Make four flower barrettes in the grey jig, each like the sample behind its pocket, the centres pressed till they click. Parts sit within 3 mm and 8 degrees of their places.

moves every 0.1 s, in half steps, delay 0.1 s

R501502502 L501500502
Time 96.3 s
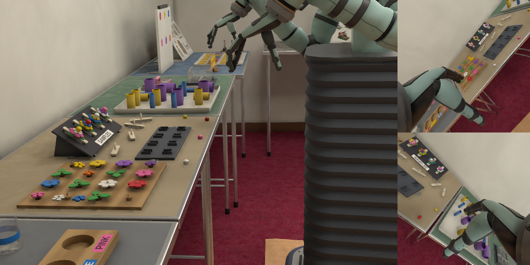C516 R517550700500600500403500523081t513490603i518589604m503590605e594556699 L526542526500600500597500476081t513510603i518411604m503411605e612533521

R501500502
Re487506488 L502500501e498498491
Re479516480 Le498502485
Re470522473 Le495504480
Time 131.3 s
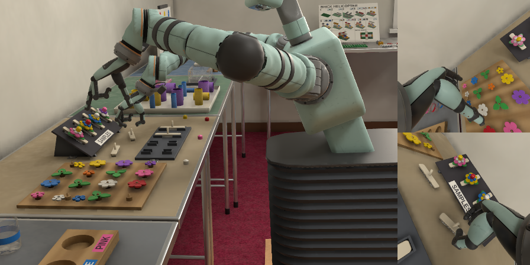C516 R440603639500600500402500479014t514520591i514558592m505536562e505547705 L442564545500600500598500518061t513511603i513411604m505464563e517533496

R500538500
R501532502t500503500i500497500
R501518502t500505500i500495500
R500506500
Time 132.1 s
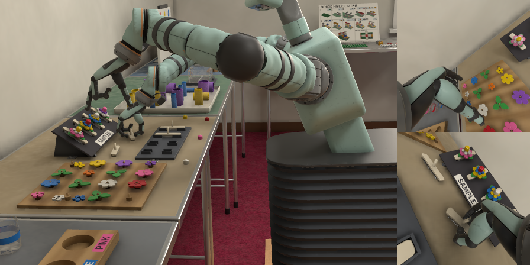C516 R440611639500600500402500478006t514525591i515552592m506536562e504552704 L442564545500600500598500518061t513511603i513411604m505464563e517533496

Rt500504497i501495497m500500499
Rt501509495i502492494m500500497
Rt501511495i502491494
Rt501511496i502490495m500500497
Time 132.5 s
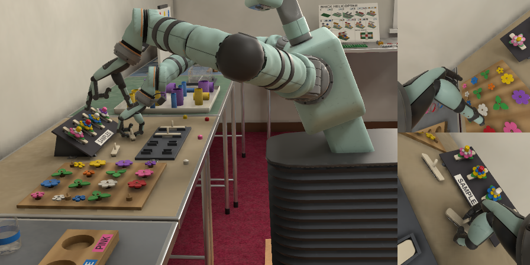C516 R440611639500600500402500478005t514526589i515549591m506536561e504552704 L442564545500600500598500518061t513511603i513411604m505464563e517533496

R504494501m500500497
R504484501
R508476494500492500500m500500497
R516470486500482500500
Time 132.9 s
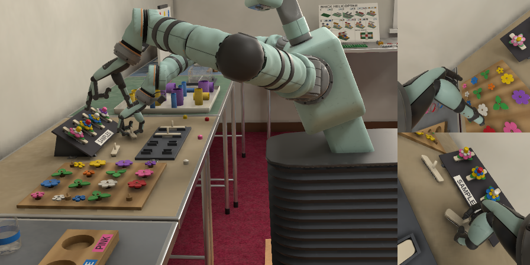C516 R440610639500600500402500478004t514526590i517549591m506536557e504551705 L442564545500600500598500518061t513511603i513411604m505464563e517533496

R525474476500468500500e503484503
R534482466500456500500m500501498
R541490457498448499500
R544498454498444499500
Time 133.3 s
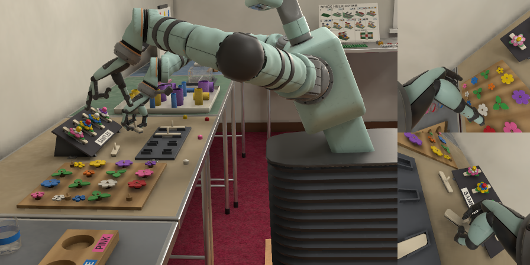C516 R445604633500600501410500456004t514526590i517549591m506537554e505548706 L442564545500600500598500518061t513511603i513411604m505464563e517533496

R544500452500442500500
R546502453500440500500
R547504451498440499500
R546506453499440498500
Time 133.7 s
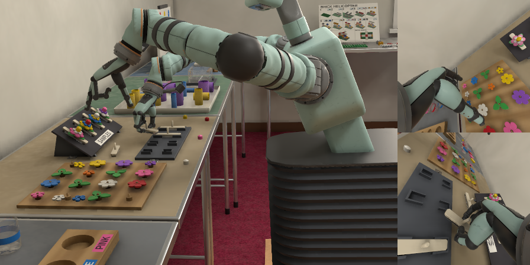C516 R454604623500600501438500422004t514526590i517549591m506537553e504551705 L442564545500600500598500518061t513511603i513411604m505464563e517533496

R541506457501446498500
R538506461498452499500t503510495m500501499
R529508471498464499500
R519510483500476500500
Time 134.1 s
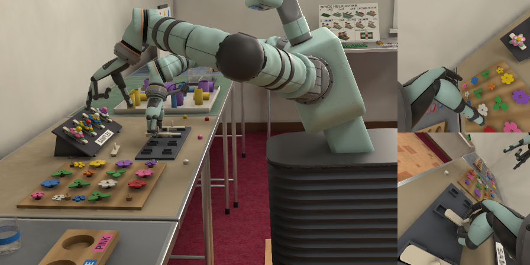C516 R463604613500600500475500403004t514527590i517549591m506538553e502557700 L442564545500600500598500518061t513511603i513411604m505464563e517533496

R510506493500488500500
R507502498
hold
hold
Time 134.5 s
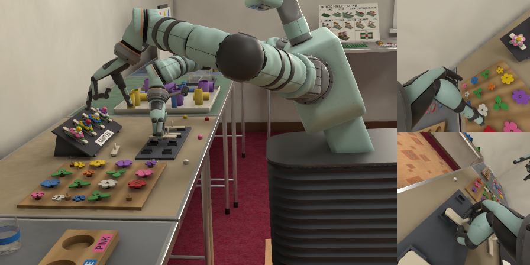C516 R465606610500600500486500401005t515527590i517549591m506538552e501559697 L442564545500600500598500518061t513511603i513411604m505464563e517533496

R501506502502508501500
R499510504506516502500
R501512504512512501500
R503514503517504499500
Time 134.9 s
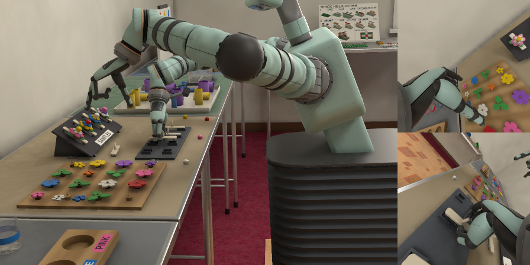C516 R465607610500600502480502402005t515527590i517549591m506538552e501558697 L442564545500600500598500518061t513511603i513411604m505464563e517533496

R501512502513500497500
R502508501
R502504499498500501500
R502502499493500502500
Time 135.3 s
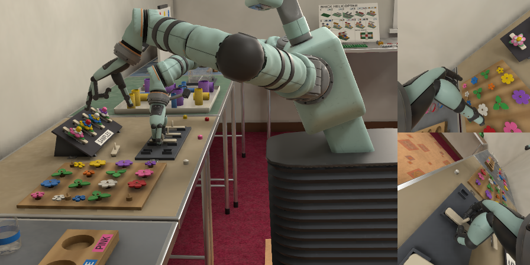C516 R465609611501599511479511403005t515527590i517549591m506538552e500556694 L442564545500600500598500518061t513511603i513411604m505464563e517533496

R502502501485500502500
R502502501478500504500
R503504503482500503500
R503504503489500501500
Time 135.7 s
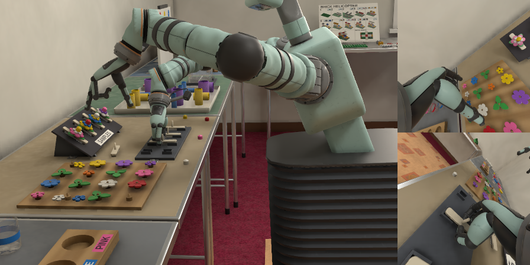C516 R465609610499600501479500402005t515526590i517549591m506538552e501560698 L442564545500600500598500518061t513511603i513411604m505464563e517533496

hold
hold
hold
Rt502508497i500492496
R501498502t501503499i500497499
